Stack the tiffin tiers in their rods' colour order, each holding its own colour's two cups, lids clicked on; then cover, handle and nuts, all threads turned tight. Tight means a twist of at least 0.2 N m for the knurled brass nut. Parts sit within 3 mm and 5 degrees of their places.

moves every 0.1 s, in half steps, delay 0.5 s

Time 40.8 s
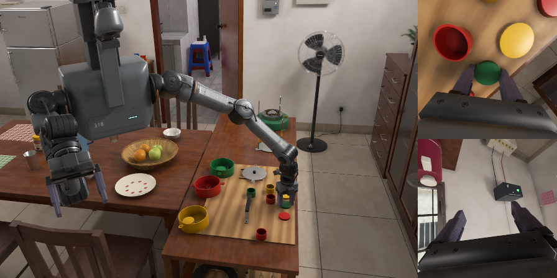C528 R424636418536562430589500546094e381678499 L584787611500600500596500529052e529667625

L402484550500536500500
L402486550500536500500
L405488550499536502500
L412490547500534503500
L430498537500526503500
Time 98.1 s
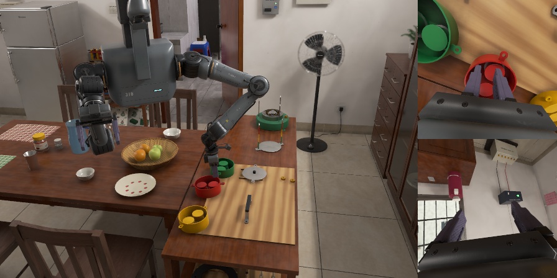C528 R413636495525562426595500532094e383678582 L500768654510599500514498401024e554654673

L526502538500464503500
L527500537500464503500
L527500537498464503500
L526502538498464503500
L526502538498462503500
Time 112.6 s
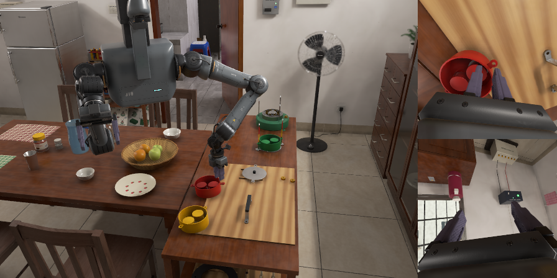C528 R413636495525562426595500532094e383678582 L502768644506600499564495423023e552661683

L426498416498494499500e434494384
L429498416498492499500e432476383
L434498420498492499500e427474396
L437498425500494500500e426480416
L447504438500494500500e434482435
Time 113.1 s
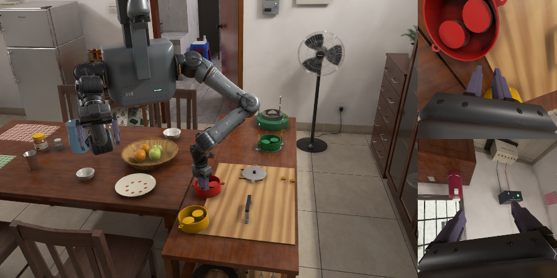C528 R413636495525562426595500532094e383678582 L483768621508600499569494428023e539674655

L469514462e456492462
L486518482
L498512496500500500500
hold
hold
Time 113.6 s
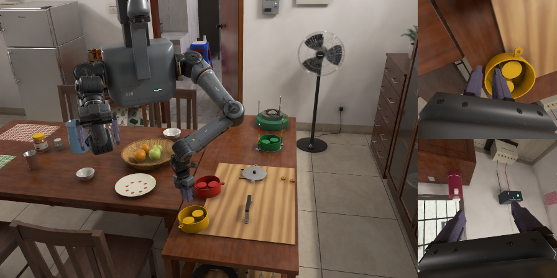C528 R413636495525562426595500532094e383678582 L463768599509600498574492433023e519670627

hold
L500516500
L503532500
L503540500
L504542498
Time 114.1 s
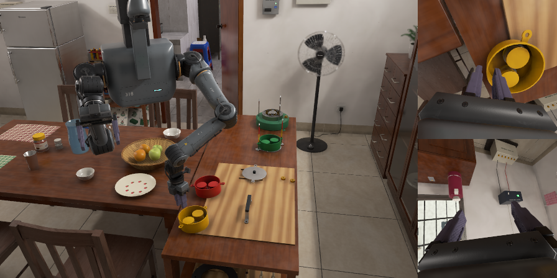C528 R413636495525562426595500532094e383678582 L459771594509600498575492434023e513669622

L503536500
L504526501500500500476
L503516500
L500510500
hold
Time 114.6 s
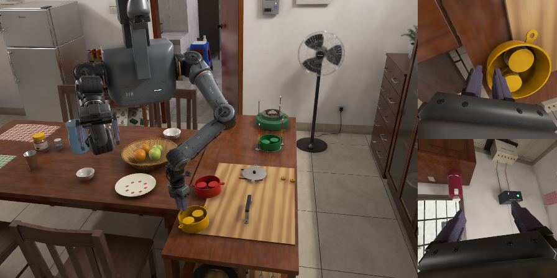C528 R413636495525562426595500532094e383678582 L459776593509600498575492434023e511672623

L500502500
hold
hold
hold
hold
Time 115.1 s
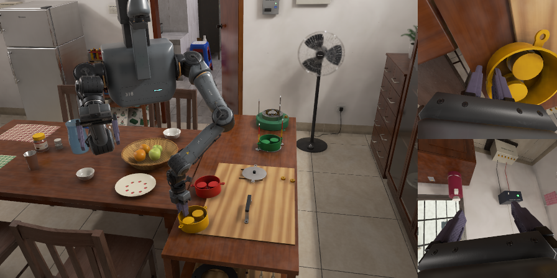C528 R413636495525562426595500532094e383678582 L460783593509600498575492434016e510675624

L500478500
L499448502
L499418504e524462489
L504404511e529442482
L525414530500502500500e545440495
L549438551500504500500e564462525
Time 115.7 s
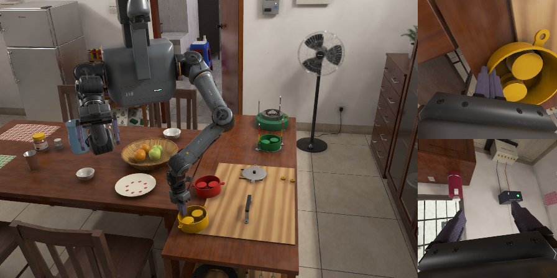C528 R413636495525562426595500532094e383678582 L460783593509600498575492434004e510675624

L566466568502506501500
L574484574502506501500
L577492574500506500500
L579494575500506500500
L577496576500506500500
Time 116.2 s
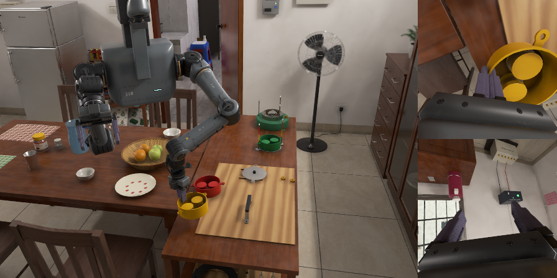C528 R413636495525562426595500532094e383678582 L461763597509600498575492434004e518664622

L579496575500506500500e562468592
L577494574501506498500
L578492572500506500500
L577494576500506500500
L579494578500506500500
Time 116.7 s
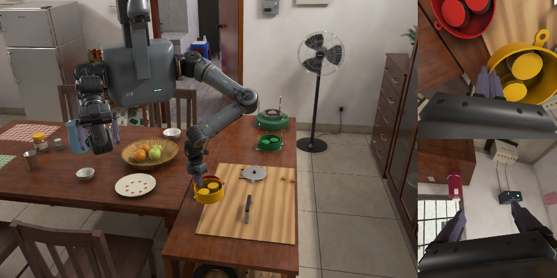C528 R413636495525562426595500532094e383678582 L481758616507600498571494430004e540659641

L576494575500506500500
L576494575500506500500
L573492578500506500500
L574490581500506500500
L570490583500506500500
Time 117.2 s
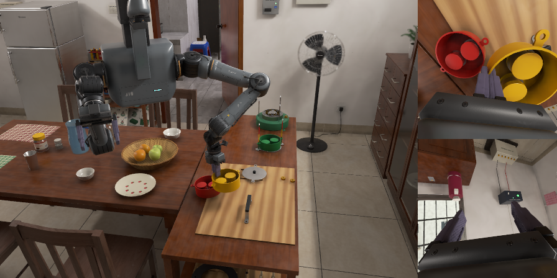C528 R413636495525562426595500532094e383678582 L503757637506600499566495425004e555649670

L568488582500506500500
L566486585500506500500e463450598
L564486586498506499500
L560486586498506499500
L559484590500506500500
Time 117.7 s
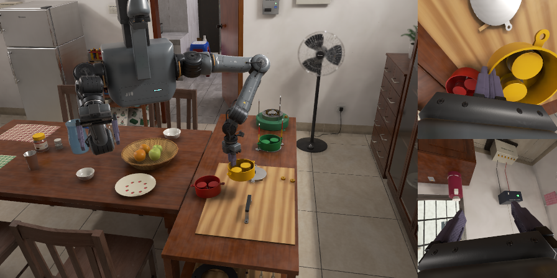C528 R413636495525562426595500532094e383678582 L523755658505600499562496422004e556636704

L556482590500506500500e457462555
L555480592500506500500e458464546
L551480594500506500500e461464540
L548480594500506500500e464468533
L545478594500504500500e467470525
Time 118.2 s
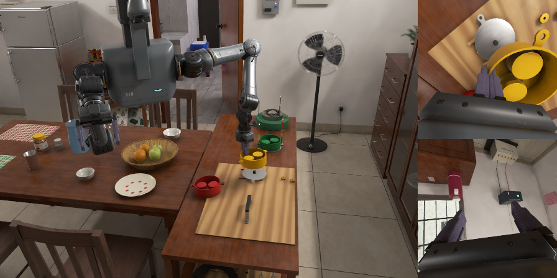C528 R413636495525562426595500532094e383678582 L541752682505600498557496418004e546622729

L544476596500506500500e470470519
L543474597500506500500e475476516
L540476598500506500500e479482514
L536476600500506500500e481482511
L532474599500506500500e483484509
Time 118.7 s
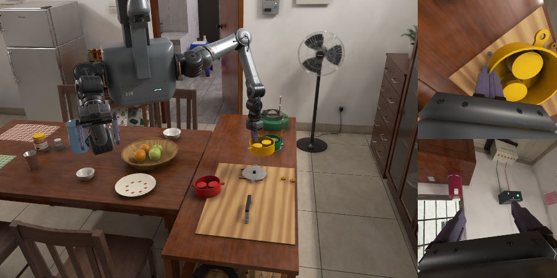C528 R413636495525562426595500532094e383678582 L556747707503600499552497415004e536612741

L530470600500506500500e487488507
L530470600501506498500e491492505
L528472601503506500500e495498503
L525472601502506501500e493506509
L525470601500506500500e494512511
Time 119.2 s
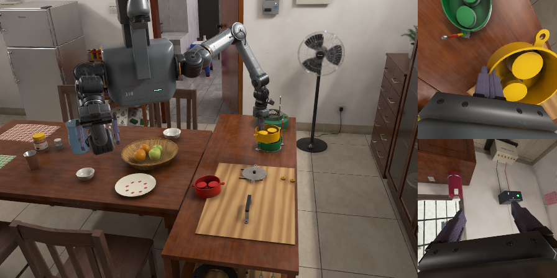C528 R413636495525562426595500532094e383678582 L567740734502600499547498412004e529605745

L523472597500504500500e501514506
L519478576500504500500e506516502
L515484552e504512501
L507492526e503506500
Le500504503
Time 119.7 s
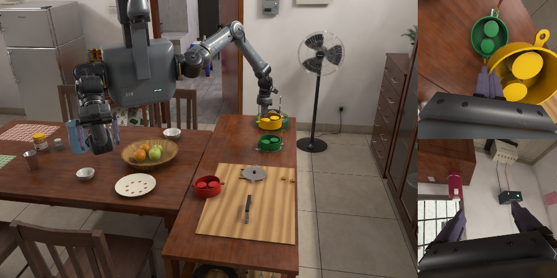C528 R413636495525562426595500532094e383678582 L574733762501600500541500409004e527604747

hold
hold
L501520498
L500544497
L501558496
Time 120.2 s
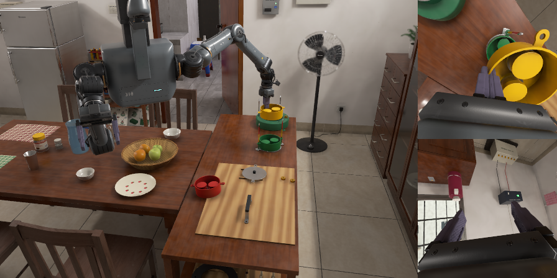C528 R413636495525562426595500532094e383678582 L579728780500600500539500408004e527607747

L501560498500502500500
L502550501
L501536498
L502526501e493528509
L500520500e485530516
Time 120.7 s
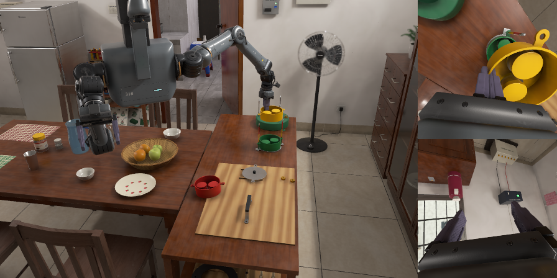C528 R413636495525562426595500532094e383678582 L579733779500600500539500408004e528611748

L499510502
L500502500
hold
hold
L501510498e491520508
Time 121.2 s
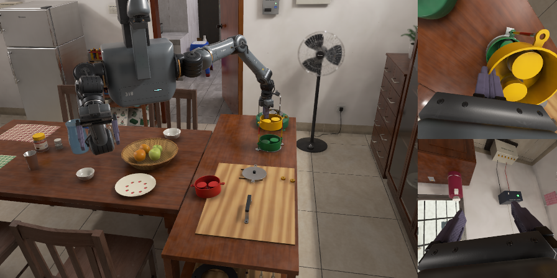C528 R413636495525562426595500532094e383678582 L579745779500600500538500407004e530622748

L503526500e486544514
L502544501e483574515
L502558501e482598506
L500568500e485610490
L501566498e495608473
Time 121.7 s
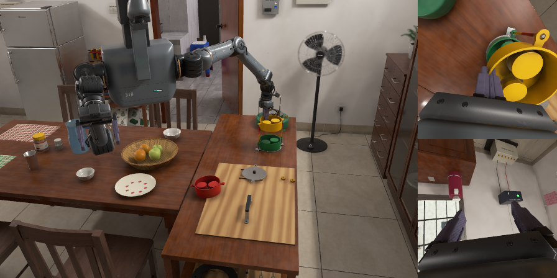C528 R413636495525562426595500532094e383678582 L579747779500600501538501407004e529624750

L501548498e504580470
L501530498e505550474
L501514498498500499500
hold
hold
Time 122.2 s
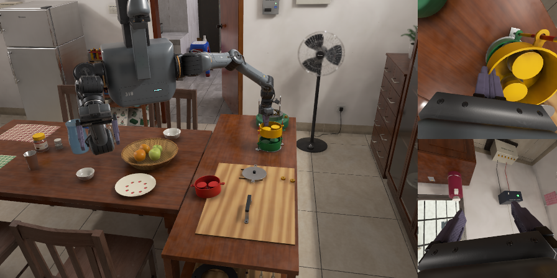C528 R413636495525562426595500532094e383678582 L579760780500600500538500407004e525646751

hold
L500500500500500500512
hold
hold
hold
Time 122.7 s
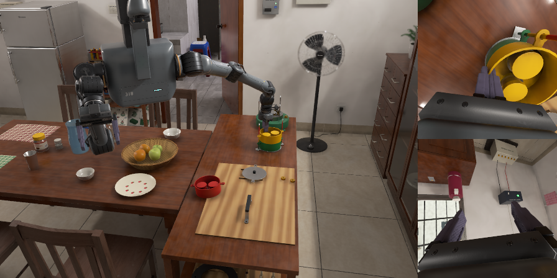C528 R413636495525562426595500532094e383678582 L579768779500600500538500407004e526658745

L500486500
L500462500e481478528
L500432503
L502406501
L498394496
L493394487
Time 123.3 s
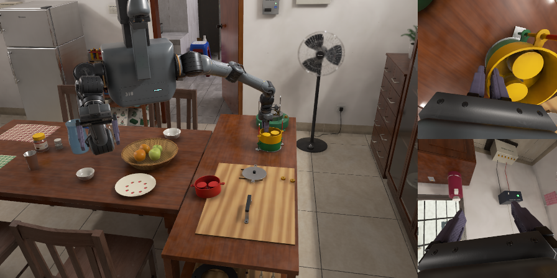C528 R413636495525562426595500532094e383678582 L579768779500600500538500407016e526658745

L479412468499502502508
L465438444500504500500e447432532
L453468424498506499500e452432528
Re500500500 L443498411498506499500e464438517
L439516406498508499500e479444507
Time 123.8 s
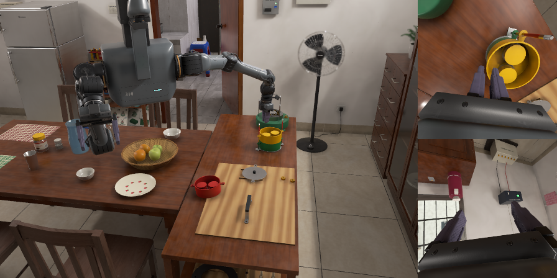C528 R413636495525562426595500532094e383678582 L579748779500600501538500407016e517644756

L440520405498508499500e493446499
L441522407498508499500e510448490
L442522409498508499500e524450483
L442520409498510499500e537454476
L442520406498510499500e552460467
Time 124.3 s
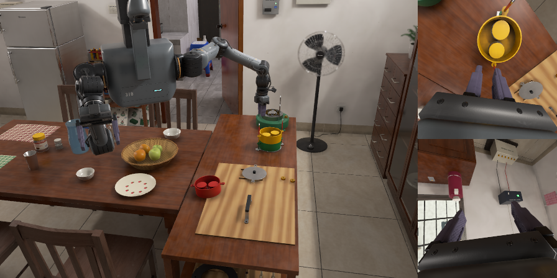C528 R413636495525562426595500532094e383678582 L569734764501600501534501406024e505626764

L443520407498508499500e563466458
L442520409500508497500e567478454
L441520410500508497500e558500462
L442520409498508499500e545526475
L442520409498510499500e544538476
